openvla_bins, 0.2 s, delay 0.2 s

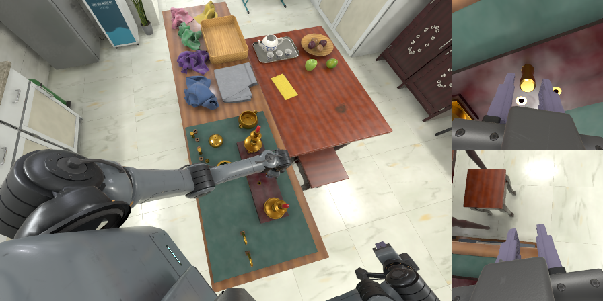R 531 336 578, 50 6 86, 46 83 -32, 26. L 229 113 907, 0 36 93, -27 90 -35, 36. Base. Camera 977, 0 -37 -93

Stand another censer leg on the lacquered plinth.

128 128 128 128 128 128 71 93 117 130 128 125 120 98 128 128 128
